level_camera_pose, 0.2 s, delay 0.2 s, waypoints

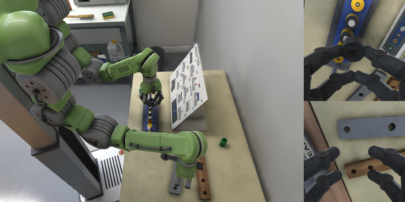R 84 778 265, 0 100 0, 27 0 96, 37, tips 18 -27 147, 18 26 147, -18 26 147, -18 -26 146. L -35 749 608, 3 100 -7, 95 0 31, 23, tips 19 17 147, 18 -22 147, -18 -5 141, -18 6 141. Base. Camera 927, -4 77 64, 100 5 0
R521695316500600500527500596037t500500500i500500500m500500500r500500500 L491687402503600493595500531023t500500500i500500500m500500500r500500500 B500500500

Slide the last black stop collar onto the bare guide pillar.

R521694316500600500527500596037 L489688375503600492595500530009t500479491i500531486m500514492r500486493 B501500500
